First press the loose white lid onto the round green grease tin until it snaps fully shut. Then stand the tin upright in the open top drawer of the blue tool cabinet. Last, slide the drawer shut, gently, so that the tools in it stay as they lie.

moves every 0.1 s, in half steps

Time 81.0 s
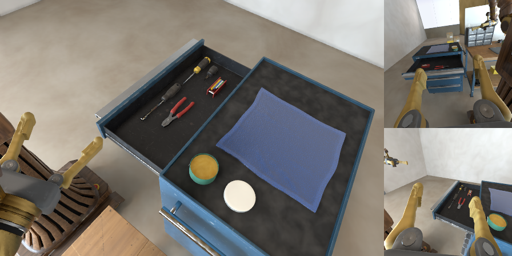C556 R453587305518507598594527481100e435519286 L378588437582507443444487418100e273539443

R497500497 L496498495
R503504495498500501500
R517518495491502505500e507498525
R547544491479504514500e512502528
R588572487465512523500e519506530
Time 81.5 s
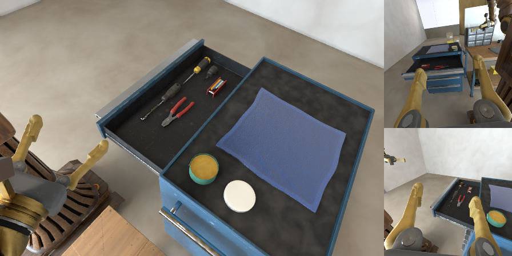C556 R457590305518513597593530479100e436520286 L378588437582507443444486418100e273539443

R634594481455522532500e526512534
R674602477450536535500e531516537
R704596473452550537500e532520539
R717576474459562532500e530520539
R708552478470568527500e527518538
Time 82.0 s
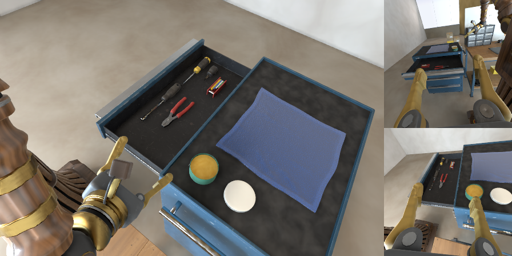C556 R490608302533546583576539448100e441523289 L378588437582507443444486418100e273539443

R678530483481564520500e524514535
R634514487489552513500e519510530
R580504490
R541498492
hold
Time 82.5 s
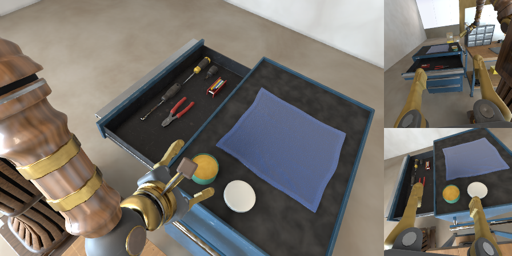C556 R511611300549554569557540428100e443525291 L378588437582507443444486418100e273539443

hold
hold
hold
hold
hold
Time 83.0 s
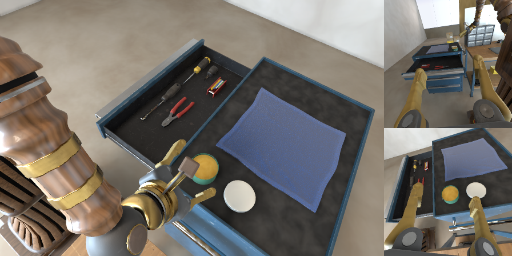C556 R512611300550554568556540427100e443525291 L378588437582507443444486418100e273539443

R497498497
R496498495
hold
R496498495
hold
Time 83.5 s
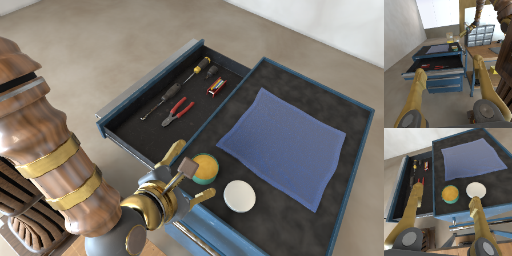C556 R511610300550554568556540427100e443525291 L378588437582507443444486418100e273539443

hold
hold
R501502498498502501500
R508512498497504503500
R517524501493508504500e515512516
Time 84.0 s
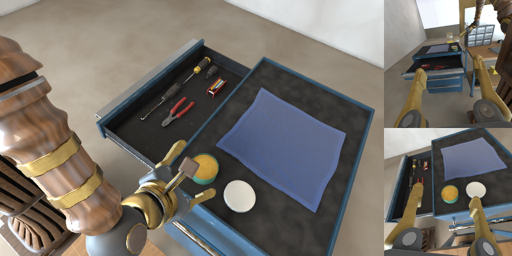C556 R512611300550555567555539427100e443525292 L378588437582507443444486418100e273539443

R528538502488510508500e518516513
R539550506484516511500e520520511
R550560507479520512500e524524512
R558568506477526513500e527528513
R564570507472530512500e531532514
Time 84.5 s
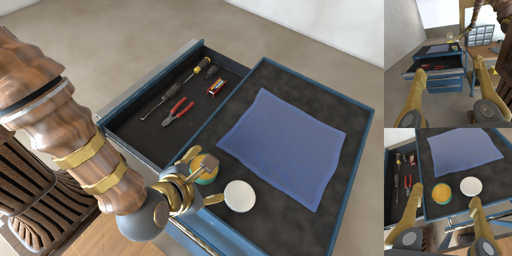C556 R521622302553565554544534417100e446528291 L378588437582507443444486418100e273539443

R569568507472536512500e533536513
R570564505472542510500e534538515
R568556504472548510500e534540515
R561546501471552508500e534540517
R553536497473554508500e532540516
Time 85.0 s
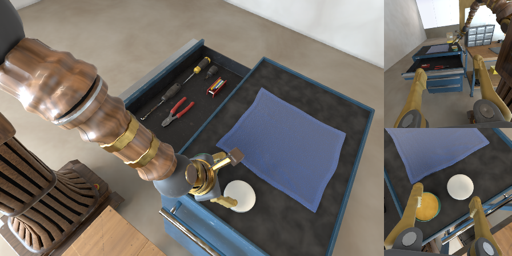C556 R534634303558577526516520403100e450533290 L378588437582507443444486418100e273539443

R546524495474556505500e531544508
R541510490478558502500e532546510
R534500486479558500500e532544518
R521494486481556499500e531542520
R514486484484552496500e529542515
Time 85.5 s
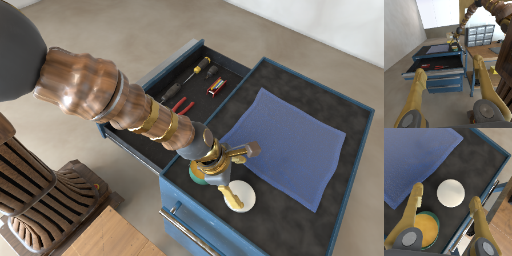C556 R542636302560580492480506402100e453538289 L378588437582507443444486418100e273539443

R506482484487548498500e527540513
R501482481489542497500e524538512
R496482485491536498500e523534514
R494486487494526500500e521532517
R495488489496518499500e518526520
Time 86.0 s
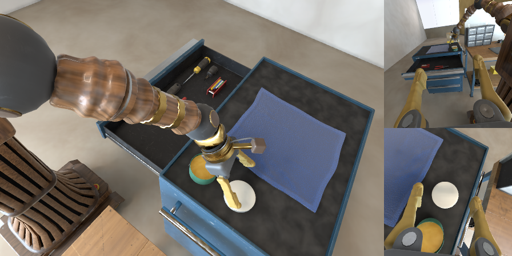C556 R543633300556578473456500410100e455541288 L378588437582507443444486418100e273539443

hold
hold
hold
hold
hold
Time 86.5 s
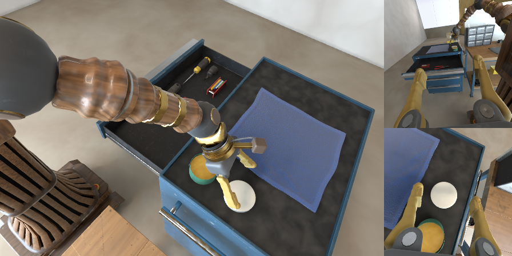C556 R543633299555578470454499411100e455542288 L378588437582507443444486418100e273539443

R504516493
R513538488
R520564484
R520580484
R515578485
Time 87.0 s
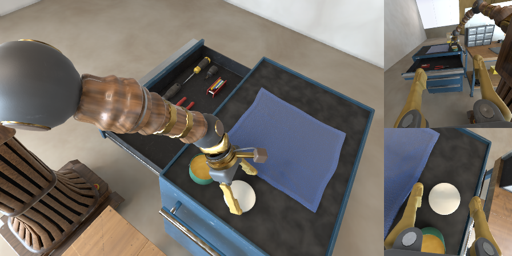C556 R546642298555578470453499411100e459549289 L378588437582507443444486418100e273539443

R506566490
R498542492
hold
R495506495
hold
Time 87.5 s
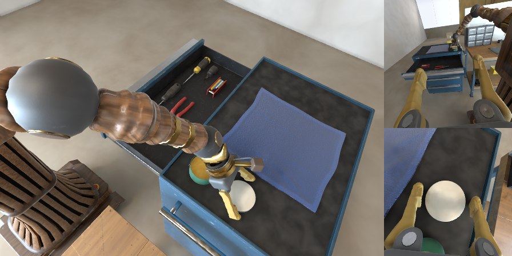C556 R547650297555578470454499411100e462555291 L378588437582507443444486418100e273539443

hold
hold
hold
hold
R495494495500500500472
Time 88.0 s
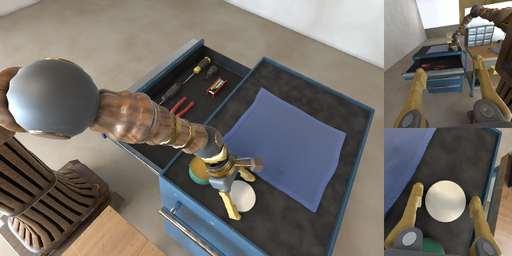C556 R547650297555578470454499411100e462555291 L378588437582507443444486418100e273539443

hold
hold
hold
hold
hold
R493484498
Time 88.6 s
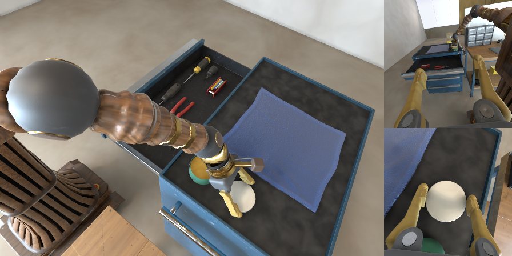C556 R547650297555578471454499411083e462555290 L378588437582507443444486418100e273539443

R493466498499498498500
R490444501499496498500
R485422504499492498500
R476420511500490500500
R469432517500490500500
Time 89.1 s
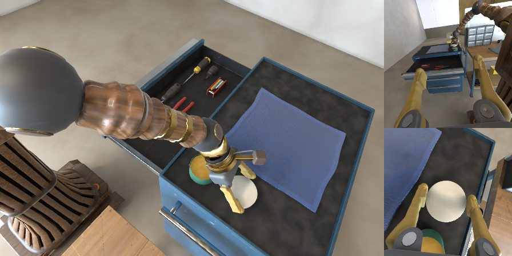C556 R546641298557578473456500410083e459549288 L378588437582507443444486418100e273539443

R467454516500492500500
hold
hold
hold
R495496497
hold
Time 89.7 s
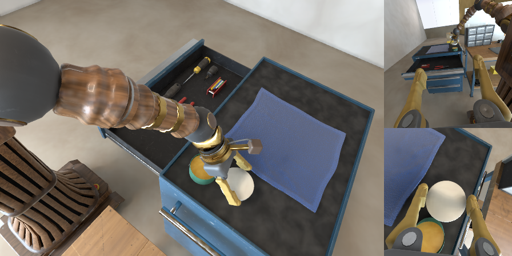C556 R542636301557578475460500409083e456543287 L378588437582507443444486418100e273539443

hold
hold
R481498507
R466498520
R442498537
R425498550
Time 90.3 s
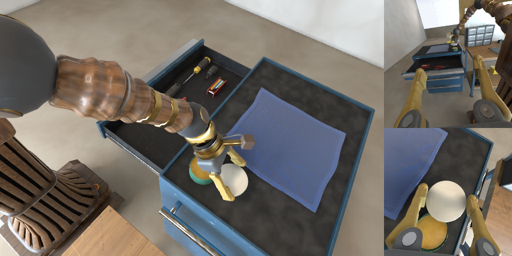C556 R538636304557578475460500409083e455541288 L378588437582507443444486418100e273539443

R415500558
R415502558e499482556
R428508547
R445516534
R467520516
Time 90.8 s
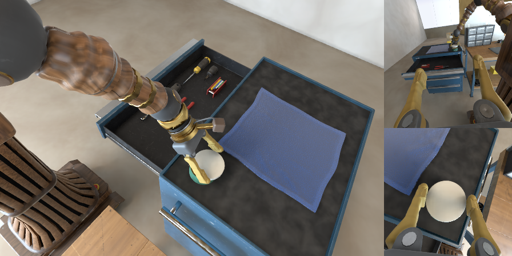C556 R524638315557578474460500409083e453536293 L378588437582507443444486418100e273539443

R483520505
R491518498
R495518495
R496518495
R498520494
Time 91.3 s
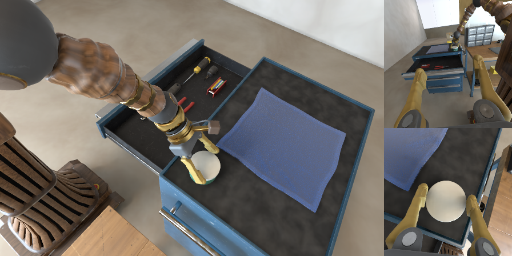C556 R523642315557578474460500409083e454538294 L378588437582507443444486418100e273539443

R498522494
R497524497
R496528495
R496534495
R496534495
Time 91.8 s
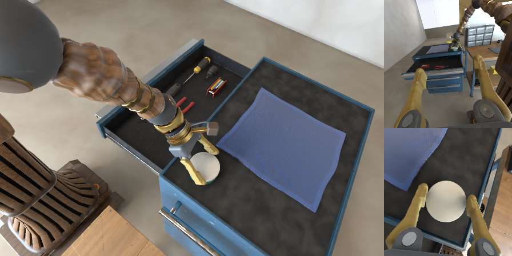C556 R523643315558577474460499409083e456540295 L377588437582506443444487418100e273539443

hold
hold
hold
R496516495
R496496495
R496474495
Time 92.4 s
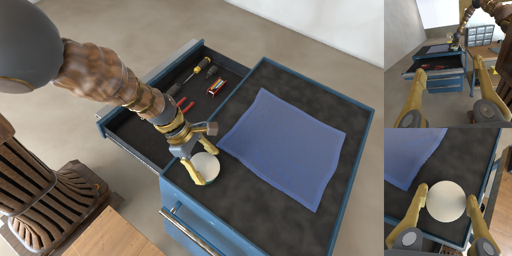C556 R523643315558577474460499409083e455540295 L378588437582507443444486418100e273539443

R496450499503498503500
R481434514
R462430536
R443450556
R435468571
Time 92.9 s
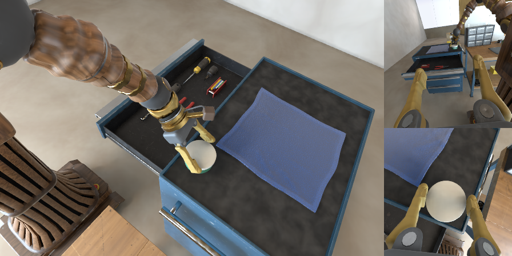C556 R518634321557578475460500408083e451533294 L378588437582507443444486418100e273539443

R436482566499498498500
R443490556
R462494534
hold
R490498503
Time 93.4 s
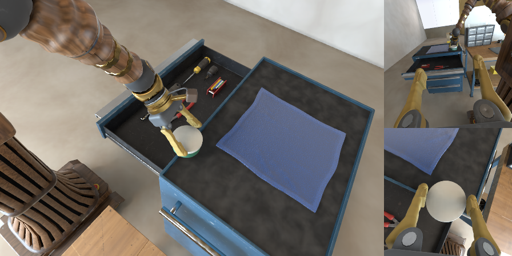C556 R510633330558578476461500408083e449530300 L378588437582507443444486418100e273539443

hold
hold
hold
R481496514
R464498535
R439504563e506508588
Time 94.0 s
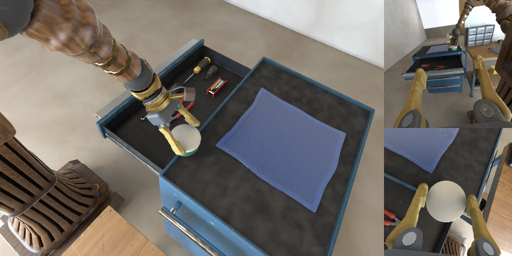C556 R508633332558578476461500408083e449529302 L378588437582507443444486418100e273539443

R423514580e506514609
R423544580500498500500
R434574569
R454604544
R473618522
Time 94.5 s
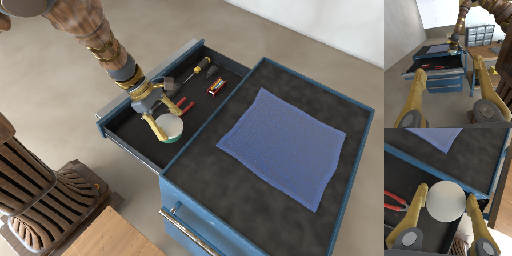C556 R496642346558577476462500408083e451533318 L378588437582507443444486418100e273539443

R486622508501498502500
R494618500
R495606495
R496590495
R496570495
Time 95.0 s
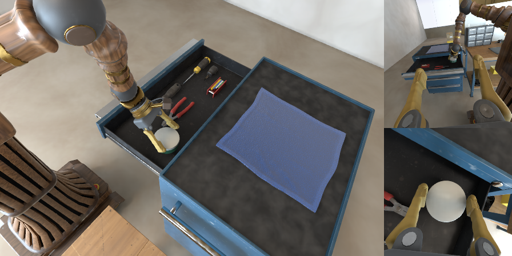C556 R495663348558578476462499407083e458550328 L378588437582507443444486418100e273539443

R496552495
R496532495
R498516494500500500517
hold
hold
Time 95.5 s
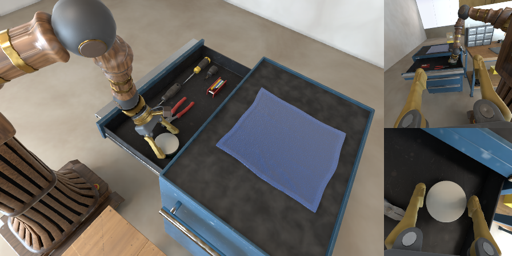C556 R495670348558578476462500407100e459556330 L378588437582507443444486418100e273539443

hold
hold
hold
R497476497499498498500
R497452497e488474508
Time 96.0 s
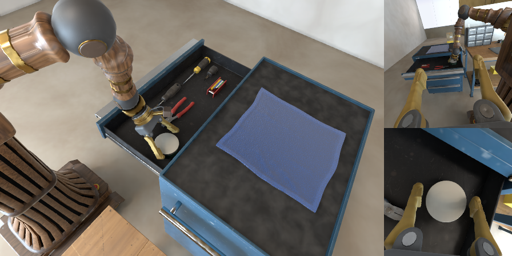C556 R495670347558578476462500407100e459556330 L378588437582507443444486418100e273539443

R498416499499490498500e481442491
R495394504500482500460e472424483
R480394531500474500460
R461412561500470500460
R441444594500468500460
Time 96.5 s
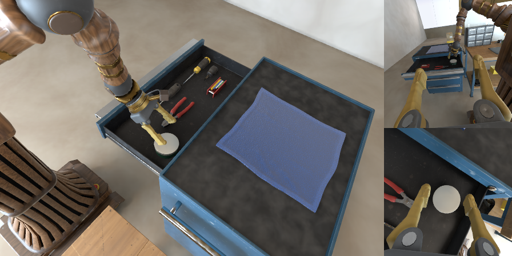C556 R493654351560578484473500404064e454541325 L378588437582507443444487418100e273539443

R430470613498468501460
R425488623498468501460
R422496626498466501471
R418498629500466500500
R418498629501466502500e456524600
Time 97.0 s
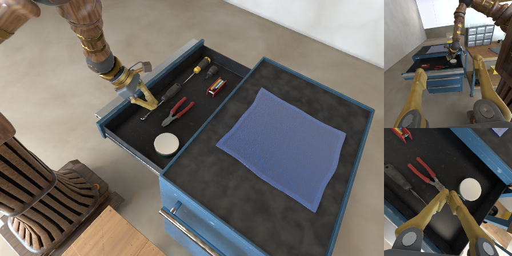C556 R479650375562578496494499400000e447539338 L378588437582507443444486418100e273539443

R418500629501466502500
R418500629501466502500
R419500631501466502500
R419500631502466501500
R418502629502466501500
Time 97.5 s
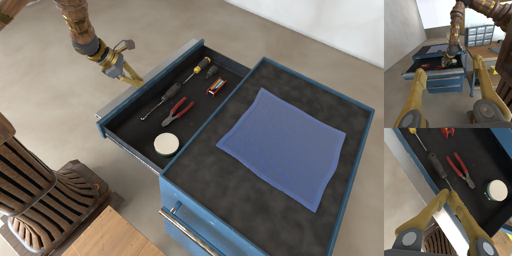C556 R465650400561579509516499401000e438541353 L378588437582507443444486418100e273539443

R421508624502468501500
R432532605500474500500
R448558579500480500500
R469582546
R490590515
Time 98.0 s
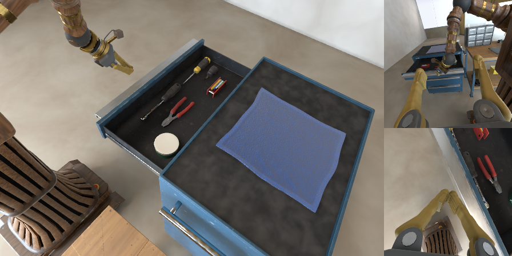C556 R453657419559579519532499405000e431549365 L378588437582507443444486418100e273539443

R512574490e510580526
R526550476e517558510
R524526476e515536502
R517510481
hold
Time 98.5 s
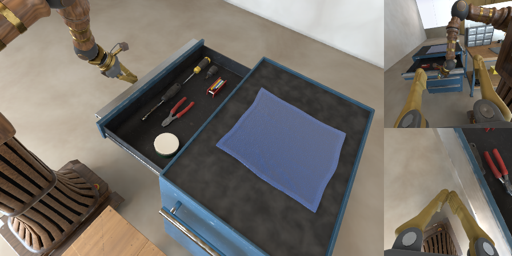C556 R456667418558579520533500406000e433557367 L378588437582507443444486418100e273539443

hold
hold
hold
R507498490500502500500
R516498483500504500500
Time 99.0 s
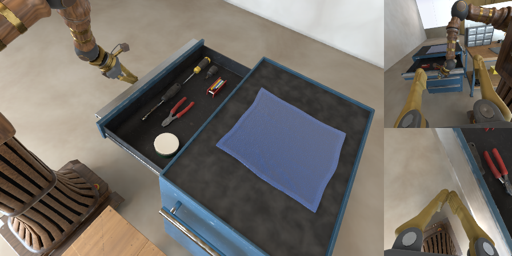C556 R457667417558579520533500406000e433557367 L378588437582507443444486418100e273539443

R528498473500506500500
R538500466500506500500
R552500456499510498500
R569500443499512498500
R579500434499514498500
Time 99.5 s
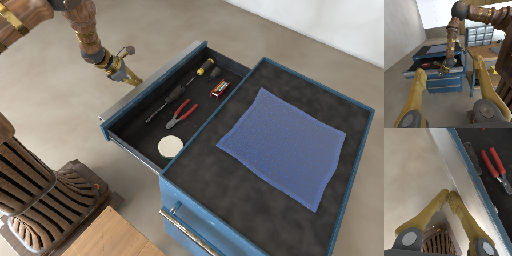C556 R463667413559579518529500404000e437556363 L378588437582507443444486418100e273539443

R584500430499516498500
R587500427499516498500
R589500425499518498500e537520469
R590500422499518498500e535520469
R590500420499518498500e533520470
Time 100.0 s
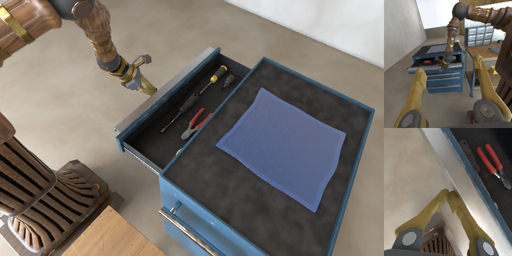C556 R479667402561579513520500402000e445556355 L378588437582507443444486418100e273539443

R590498420499518498500
R590498420499516496500
R590498420499516496500
R590498420499516496500
R590498420499518498500
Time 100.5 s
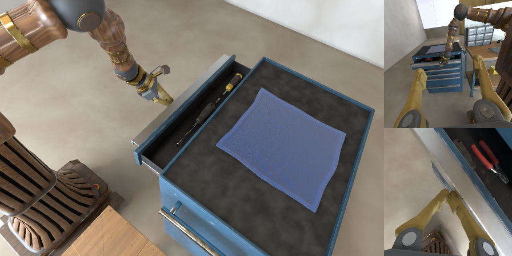C556 R495667390562578507511500401000e451556347 L378588437582507443444486418100e273539443

R590498420499518498500
R584498424499516498500
R579498428499516496500
R567498435
R555498445499510498500
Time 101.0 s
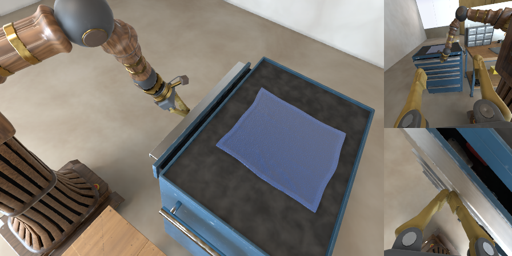C556 R510667378563578501501500400000e456558339 L378588437582507443444486418100e273539443

R545498452499508498500
R536498459
R533498462
R529498465498502499500
R518498476
